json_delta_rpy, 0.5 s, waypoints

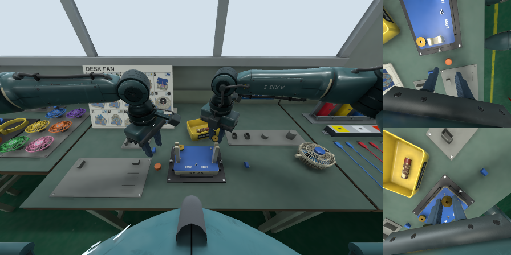R 437 -88 106, -1 -1 -100, -58 -82 1, 24. L 381 124 117, 0 0 -100, -91 42 0, 39. Base. Head 0 42. Camera 113 0 447, 74 0 -67, 0 -100 0

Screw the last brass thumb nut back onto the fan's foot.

{"right": {"position": {"x": -0.2, "y": 11.2, "z": -6.5}, "rotation": {"roll": 0.3, "pitch": -0.1, "yaw": 0.0}, "grip": 0.12}, "left": {"position": {"x": -3.9, "y": 4.3, "z": -41.4}, "rotation": {"roll": 0.0, "pitch": 0.0, "yaw": 20.4}}, "base": {"forward": -0.1, "left": 0.1, "turn_left": 0.0}, "head": {"pan": 0.0, "tilt": -0.1}}
